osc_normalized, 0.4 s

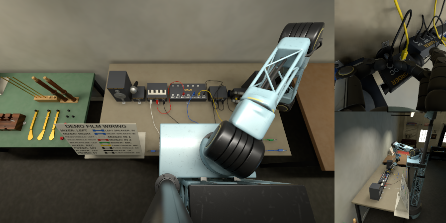R 496 -371 62, 43 52 -74, -2 82 57, 16, tips 0 -21 157, 30 100 174, 0 18 160, -30 100 174. Base. Head 0 69. Camera -4 203 1105, 36 0 -93, 0 -100 0

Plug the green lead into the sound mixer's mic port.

[-0.020, -0.013, 0.025, 0.000, 0.000, 0.000, 0.76, 0.000, 0.007, 0.006, 0.000, 0.092, -0.072, 0.000, 0.000, 0.000, 0.000, 0.105, -0.077, 0.000, 0.000, 0.000, 0.000, 0.000]
